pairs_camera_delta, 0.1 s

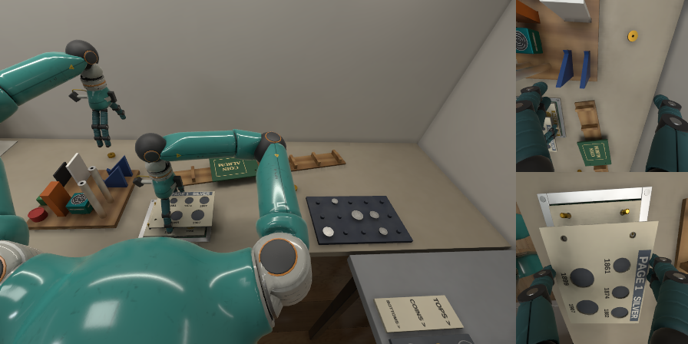R -259 111 722, -2 72 70, -6 -69 72, 126, tips 0 -75 145, 12 69 147, -12 69 146. L -485 -144 786, -6 73 68, -6 -68 73, 126, tips 0 83 140, 12 -82 142, -12 -82 142. Base. Camera 651, 6 -73 -68

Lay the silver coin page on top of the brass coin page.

R: position x=-12 y=+2 z=-1 rotation rx=-1.1 ry=+0.0 rz=-0.1 grip=-14 thumb thumb_x=+0 thumb_y=+31 thumb_z=+7 index index_x=+0 index_y=-19 index_z=+4 middle middle_x=+0 middle_y=-24 middle_z=+4 | L: position x=+0 y=+0 z=+0 grip=-1 thumb thumb_x=+0 thumb_y=+0 thumb_z=+0 index index_x=+0 index_y=+0 index_z=+0 middle middle_x=+0 middle_y=+0 middle_z=+0 | base forward=+0 left=+0 turn_left=+0.0
